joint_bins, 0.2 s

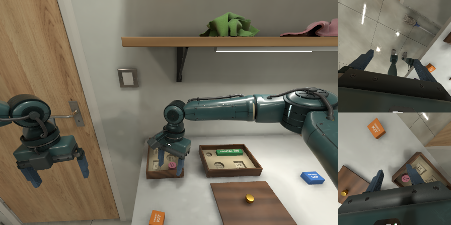R joints 100 32 -106 94 105 -76 -77, 470 -112 104, -8 11 -99, 71 70 2, 63. L joints 122 40 -125 103 -68 73 -128, 457 202 162, -1 0 -100, 0 -100 0, 110. Torso joints 402. Base. Camera 118 -22 509, 86 -21 -46, -24 -97 0

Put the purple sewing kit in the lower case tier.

127 134 131 155 138 133 127 154 128 128 128 128 128 128 128 255 127 128 128 128
